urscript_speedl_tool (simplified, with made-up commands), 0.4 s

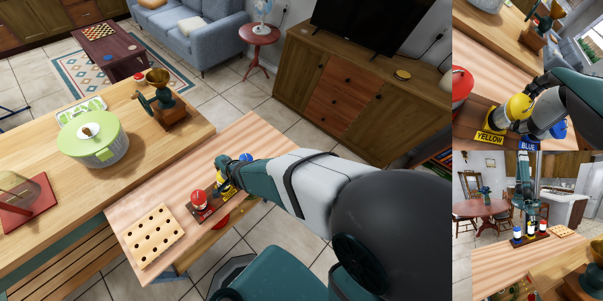R -10 654 315, -1 100 2, -41 -2 91, 49, tips 15 11 124, 24 75 126, 7 77 125. Base. Head 50 57. Camera 805, 0 84 54, 100 0 0

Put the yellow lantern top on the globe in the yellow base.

speedl(in_tool([0.001, 0.006, 0.009, 0.01, -0.06, -0.10]), a=5)
rq_move(163)
set_thumb([0.000, 0.000, 0.000])
set_index([0.000, 0.000, 0.000])
set_middle([0.000, 0.000, 0.000])
set_base([0.000, 0.000, 0.000])
set_head([0.00, 0.00])
